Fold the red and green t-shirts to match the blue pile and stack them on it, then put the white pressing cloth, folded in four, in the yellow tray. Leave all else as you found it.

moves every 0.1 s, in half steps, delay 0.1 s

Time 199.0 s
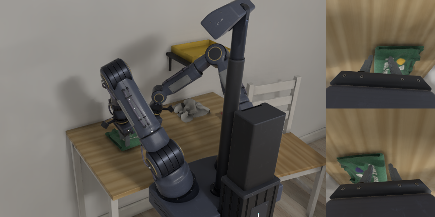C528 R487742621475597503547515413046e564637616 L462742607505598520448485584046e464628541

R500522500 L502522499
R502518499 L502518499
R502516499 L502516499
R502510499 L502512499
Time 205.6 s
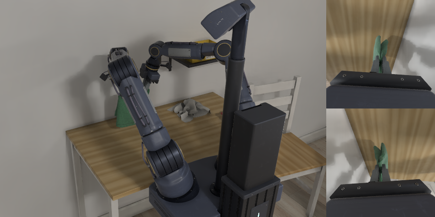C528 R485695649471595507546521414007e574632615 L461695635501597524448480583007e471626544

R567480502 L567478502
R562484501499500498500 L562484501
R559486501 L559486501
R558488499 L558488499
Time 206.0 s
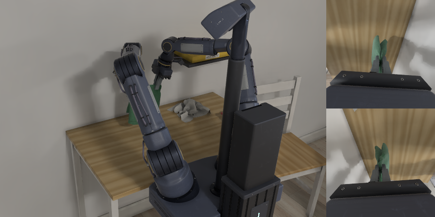C528 R499690650471595507546520413007e586627612 L475691636501597524448480583007e476623544

R559490498 L561490497
R561490497 L561490497
R560490495 L560490495
R561492494 L561492494
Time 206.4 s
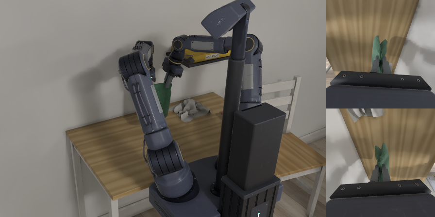C528 R510689650471596507546520413007e596624608 L486689636501597524448480583007e480622544

R563494496 L561494494
R564496494 L563496493
R559496493 L559496493
R537496494 L537498494
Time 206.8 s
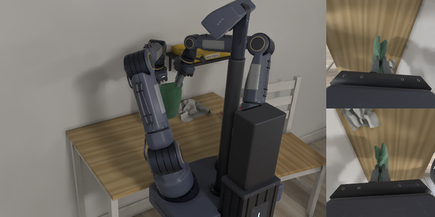C528 R525687650471596507546520413007e606621601 L501687635501597524448480583007e484620545

R512498496 L512500496
L499500498
hold
hold
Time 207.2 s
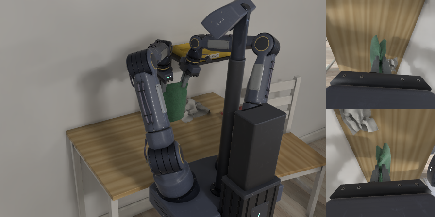C528 R530687649472596507546520413007e608620598 L505687635501597524448480583007e486620545

hold
hold
R499498496 L499498496
hold
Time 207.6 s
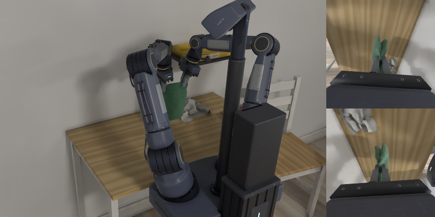C528 R530687649472596507546520413007e608620598 L505687635501597524448480583007e486620545

hold
hold
hold
hold
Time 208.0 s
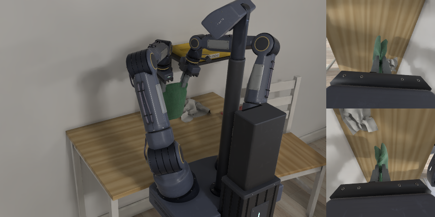C528 R529687649472596507546520413007e608620598 L505687635501597524448480583007e486620545

hold
hold
hold
hold
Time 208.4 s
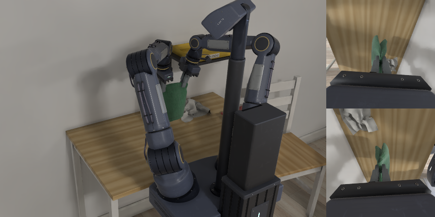C528 R529687649472596507546520413007e608620598 L505687635501597524448480583007e486620545

hold
hold
hold
hold
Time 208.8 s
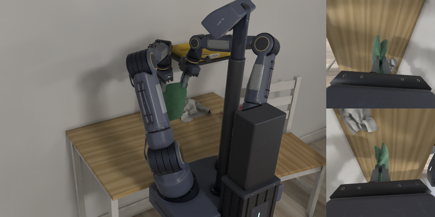C528 R529687649472596507546520413007e608620598 L505687635501597524448480583007e486620545

hold
hold
hold
hold
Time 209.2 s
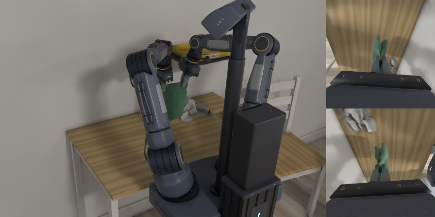C528 R529687649472596507546520413007e608620598 L505687635501597524448480583007e486620545

hold
hold
hold
hold
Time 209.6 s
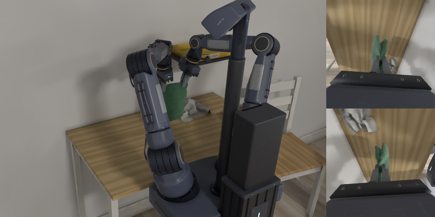C528 R529687649472596507546520413007e608620598 L505687635501597524448480583007e486620545

hold
hold
hold
B498494500
